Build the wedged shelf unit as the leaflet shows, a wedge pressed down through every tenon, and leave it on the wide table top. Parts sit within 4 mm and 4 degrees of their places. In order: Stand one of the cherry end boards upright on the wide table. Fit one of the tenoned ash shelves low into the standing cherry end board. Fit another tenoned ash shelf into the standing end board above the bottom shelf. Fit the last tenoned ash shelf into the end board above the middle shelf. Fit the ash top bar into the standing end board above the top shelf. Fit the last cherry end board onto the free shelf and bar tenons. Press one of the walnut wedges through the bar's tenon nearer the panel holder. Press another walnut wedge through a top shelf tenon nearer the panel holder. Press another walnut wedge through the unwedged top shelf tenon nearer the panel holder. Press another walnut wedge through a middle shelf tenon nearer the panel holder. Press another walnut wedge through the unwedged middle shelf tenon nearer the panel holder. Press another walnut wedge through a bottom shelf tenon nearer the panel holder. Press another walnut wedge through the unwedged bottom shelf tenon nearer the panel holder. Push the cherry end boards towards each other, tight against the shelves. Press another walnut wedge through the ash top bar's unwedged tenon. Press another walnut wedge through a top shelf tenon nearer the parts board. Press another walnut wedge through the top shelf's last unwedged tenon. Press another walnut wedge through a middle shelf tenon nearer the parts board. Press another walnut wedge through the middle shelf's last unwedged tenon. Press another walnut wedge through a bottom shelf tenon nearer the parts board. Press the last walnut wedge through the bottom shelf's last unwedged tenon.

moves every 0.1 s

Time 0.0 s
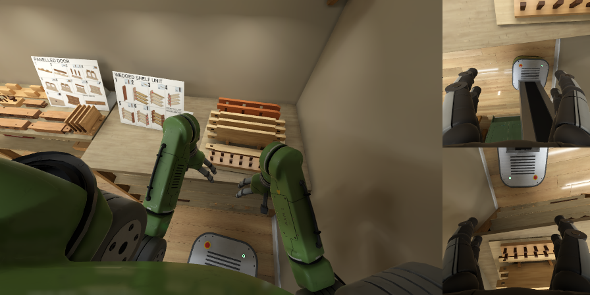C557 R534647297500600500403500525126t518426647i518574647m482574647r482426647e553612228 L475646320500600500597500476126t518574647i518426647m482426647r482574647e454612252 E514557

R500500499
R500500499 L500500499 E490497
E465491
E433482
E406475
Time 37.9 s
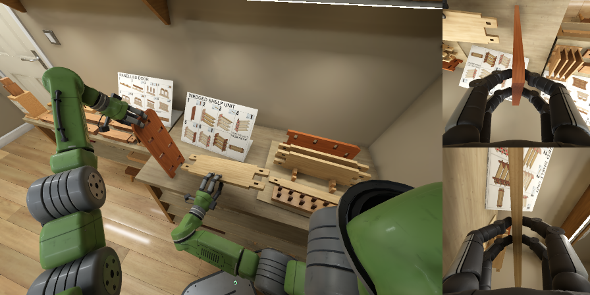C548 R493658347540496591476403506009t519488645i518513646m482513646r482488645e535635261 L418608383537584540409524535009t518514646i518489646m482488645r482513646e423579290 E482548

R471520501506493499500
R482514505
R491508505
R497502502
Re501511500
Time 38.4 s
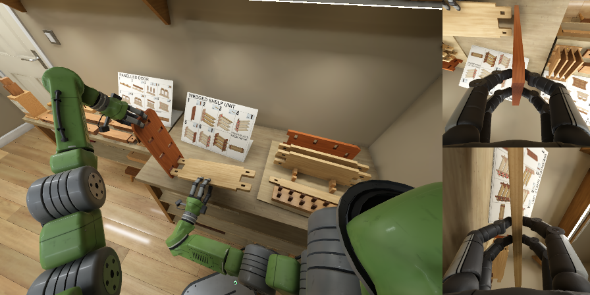C548 R484666348535491593475403500009t519488645i518513646m482513646r482488645e526637264 L418608383538584540409524535009t518514646i518489646m482488645r482513646e424579290 E482548

R501498500
hold
hold
hold
hold
R502499500 Lm500537476
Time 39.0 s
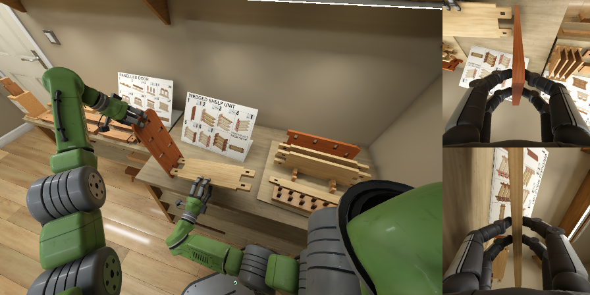C548 R483666348535491593476403500009t519488645i518513646m482513646r482488645e527638264 L418608383538584540409524535009t518514646i518489646m482488645r482513646e424579290 E482548

Rr500535479
hold
R501498499
hold
R501498500502501499500
R501497503502501498500
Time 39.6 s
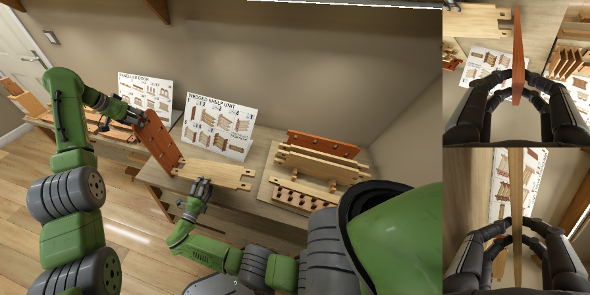C548 R484665349535490593475403499009t519488645i518513646m482513646r482488645e526638265 L418608383538584540409524535009t518514646i518489646m482488645r482513646e423579290 E482548

R500496505502501497500
R500495506502500497500
R500495505502500498500
hold
hold
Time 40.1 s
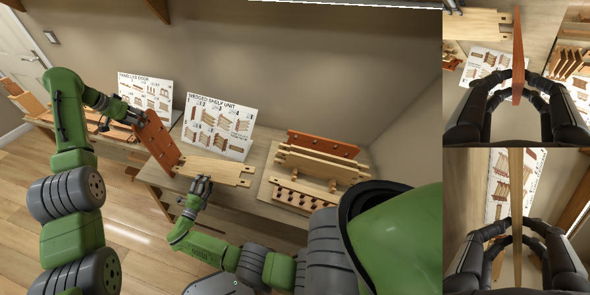C548 R484664351536488593472404498009t519488645i518513646m482513646r482488645e525637266 L418608383538584540409524535009t518514646i518489646m482488645r482513646e424579290 E482548

R499499501500500499500
R497499502t500523488i500462474m500461474
R495500502
R494500502
R493500503
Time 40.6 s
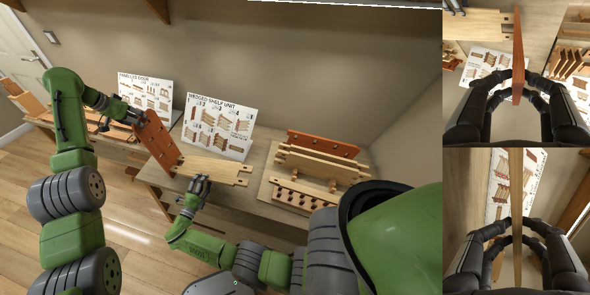C548 R481665352535488593471404499009t519488645i518513646m482513646r482488645e522637267 L418608383538584540409524535009t518514646i518489646m482488645r482513646e424579290 E482548

R493501503
R495500502
R497500501
hold
hold
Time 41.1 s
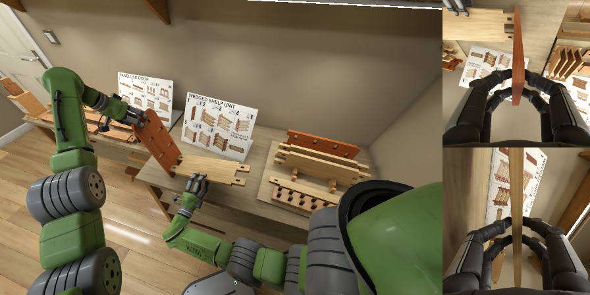C548 R479666354535488593471404499009t519488645i518513646m482513646r482488645e519637268 L418608383538584540409524535009t518514646i518489646m482488645r482513646e424579290 E482548

hold
R496500501
R491501503
R486503505
R483504506
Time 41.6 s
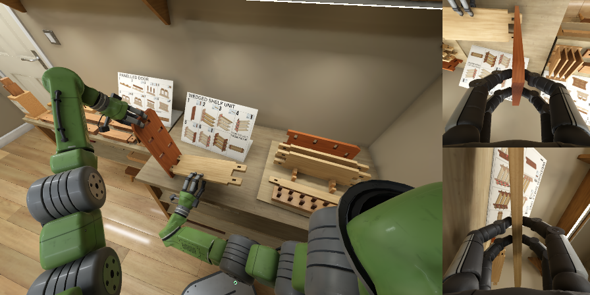C548 R475667355535488593471404498009t519488645i518513646m482513646r482488645e514636271 L418608383537584540409524535009t518514646i518489646m482488645r482513646e423579290 E482548

R484504506
R487503505500500500500i500461473r500535480
R492503503500500501500e486499506
R495503502501500502500
R498505501502499504500
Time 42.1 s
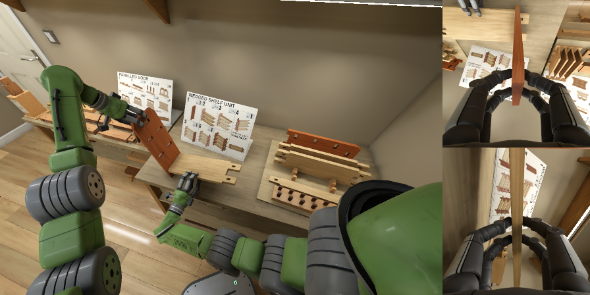C548 R469668358536488592473404498009t519488645i518513646m482513646r482488645e505633274 L418607383537584540409524535009t518514646i518489646m482488645r482513646e423579291 E482548

R499505501502499504500
R499505500502500504500
R499503500
R499501500501500501500
hold
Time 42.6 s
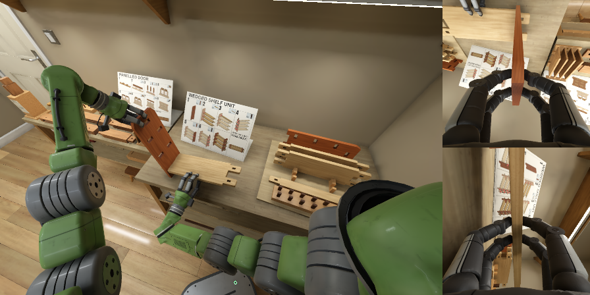C548 R469671358536488592479402496009t519488645i518513646m482513646r482488645e503633276 L418607383537584540409524535009t518514646i518489646m482488645r482513646e423579291 E482548

hold
hold
R499500499500500500500t500517492i500469482m500469482r500527486
Rt500506497i500488495m500488495r500510496
Rt500499500i500501500m500501500r500500501
Rt500499500r500499500
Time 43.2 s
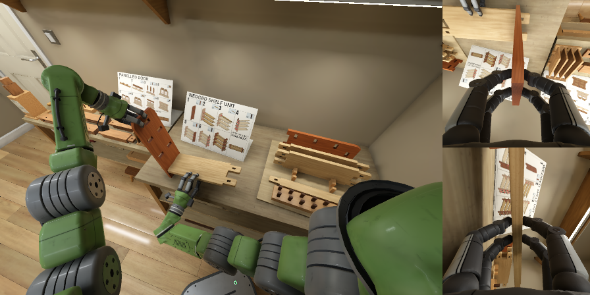C548 R469671358536488592479402496013t519487645i518516647m482515647r482486646e503633275 L418607384537584540409524535009t518514646i518489646m482488645r482513646e423579291 E482548

Rt500498500i500501500m500501500r500498500 Li500537476m500536477
Rt500498500i500501500m500501500
Rt500495500i500505499m500505499r500495499
Rt500494500i500506499m500506499r500494500
Rt500495501i500504500m500505500
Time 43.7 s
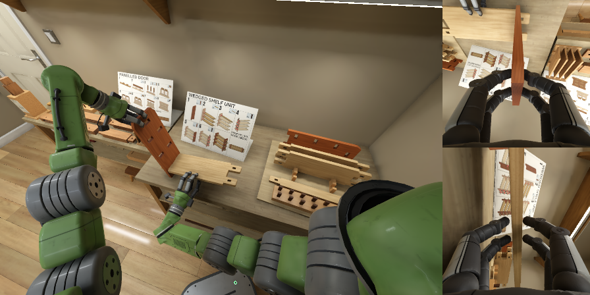C548 R468671358536488592479402496023t519481645i518520646m482520646r482481646e503633275 L418607383537584540409524535009t518514646i518488646m482488645r482513646e424579291 E482548

Rr500497501
Rr500498501
R499500496
R498500490
R500498482
R505495475
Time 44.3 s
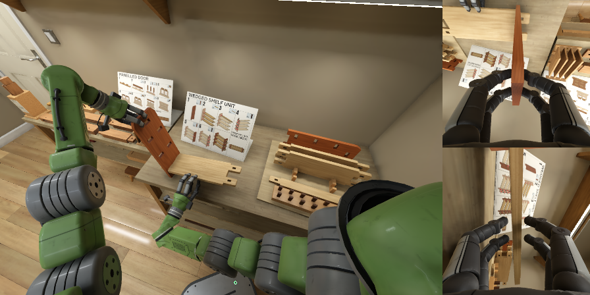C548 R468671354536488592479402496026t519479646i518521646m482522647r482479647e504633273 L419607383537584540409524534009t518514646i518488646m482488645r482513646e424579290 E482548

R517491471
R529485471
R535477476499502498500
R535468483496504495500
R532457497491508491500
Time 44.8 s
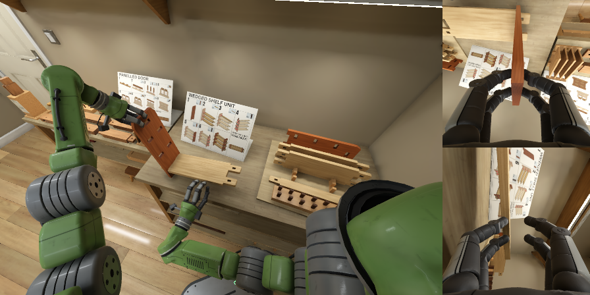C548 R481661341538491592476403500026t519479646i518521646m482522647r482479647e526638263 L418607383537584540409524535009t518514646i518488646m482488645r482513646e423579291 E482548

R529449510487512486500
R531450518481515481500
R535456522475516479500
R538466523471516479500
R540475523468515479500
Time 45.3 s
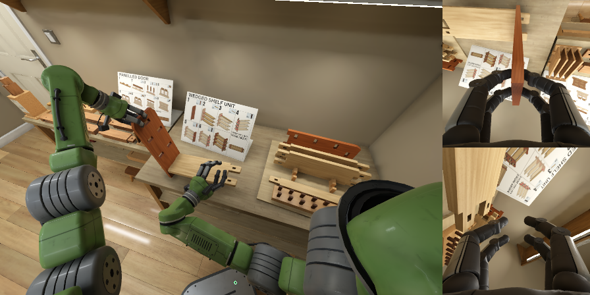C548 R500638350559509580452424544026t519479646i518521646m482522647r482479647e531631264 L418607384537584540409524535009t518514646i518488646m482488645r482513646e423579291 E482548

R542483521465513480500
R542489519463512483500
R541493517461509486500
R541497515460506488500
R541500513459504492500
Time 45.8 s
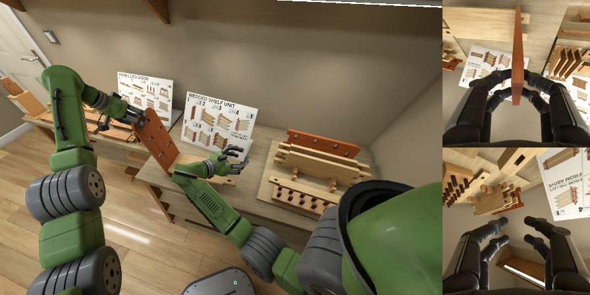C548 R523634359578534552449489585026t519479646i518521646m482522647r482479647e528625273 L418607383537584540409524534009t518514646i518488646m482488645r482513646e423579291 E482548

R541503512459502495500
R541505511459498498500
R541507510458495501500
R540508509459492505500
R540509508461489508500
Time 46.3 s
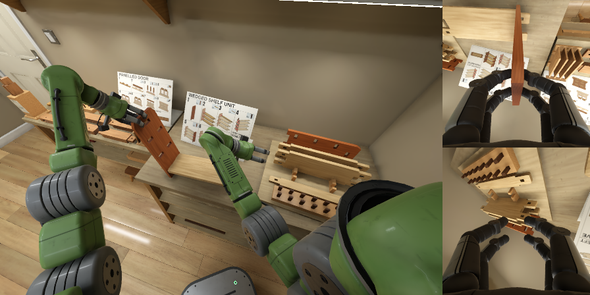C548 R543637364579558521446548569026t519479646i518521646m482522647r482479647e530617285 L418607383537584540409524534009t518514646i518488646m482488645r482513646e423579290 E482548

R541509508463486511500
R542509508465483514500
R542509508468480517500
R543509507471477519500e523485521
R545508507476473520500e526485517 Le500500501
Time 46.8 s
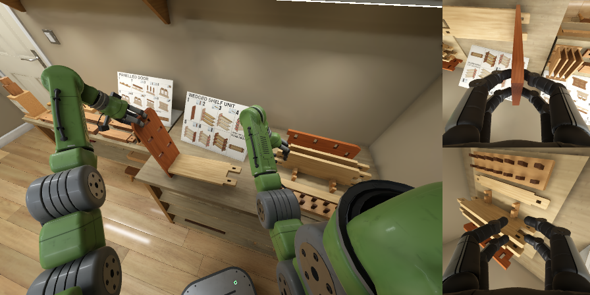C548 R567645368555583494417555503026t519479646i518521646m482522647r482479647e540611297 L418607383537584540409524534009t518514646i518488646m482488646r482513646e423579290 E482548

R547507506480471521500e529491517
R549505505484468521500
R552502505489466521500
R554499503494464520500
R557497501498462518500
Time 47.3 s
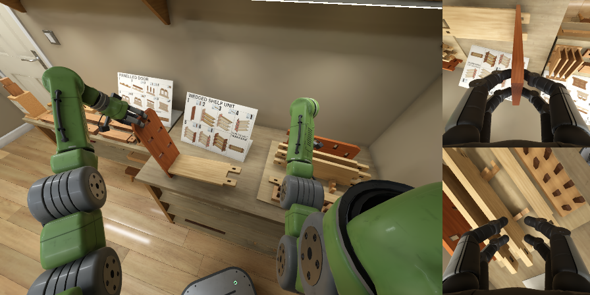C548 R591648371526596492417518447026t519479646i518521646m482522647r482479647e558608304 L418607383537584540409524534009t518514646i518488646m482488646r482513646e423580290 E482548

R557494498502462515500
R554492496505465512500
R541493495506473508500
R526495496505482504500
R512497497503491501500
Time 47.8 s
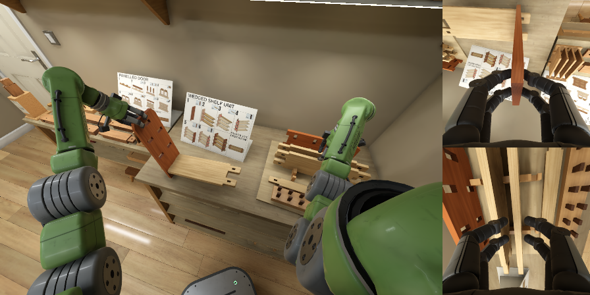C548 R618646371503600506462507408026t519479646i518521646m482522647r482479647e575606305 L418607383537584540409524535009t518514646i518488646m482488646r482513646e422580290 E482548

hold
hold
hold
R499499499
hold
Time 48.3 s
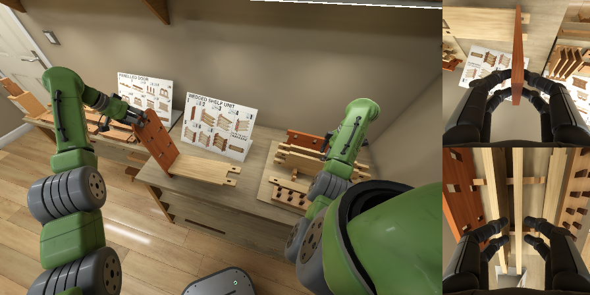C548 R619645370503600507464508407026t519479646i518521646m482522647r482479647e576606305 L418608383537584540409524534009t518514646i518488646m482488645r482513646e423580290 E482548

R498498499
hold
hold
R498499499
hold
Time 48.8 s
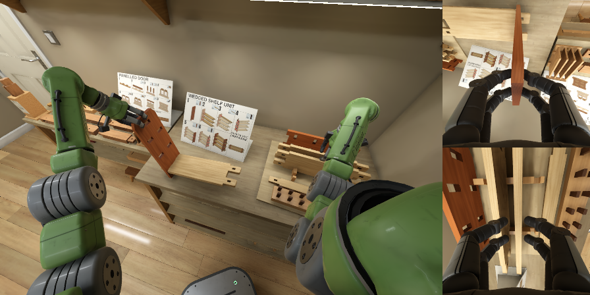C548 R619645370503600507464508407026t519479646i518521646m482522647r482479647e576606305 L418608383537584540409524534009t518514646i518488646m482488646r482513646e423580290 E482548

hold
R499503498
R499509498
R498515498
R498518499500501500500
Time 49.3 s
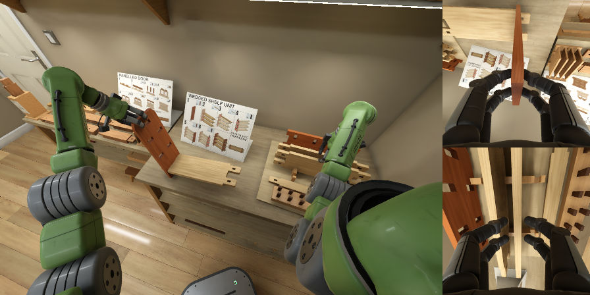C548 R618649370503600507464507407026t519479646i518521646m482522647r482479647e575609304 L418607383537584540409524534009t518514646i518488646m482488646r482513646e423580290 E482548

R498518499
R499516499
R499512499500500500500
R499507499
Lt500474487i500537475m500536478r500460473
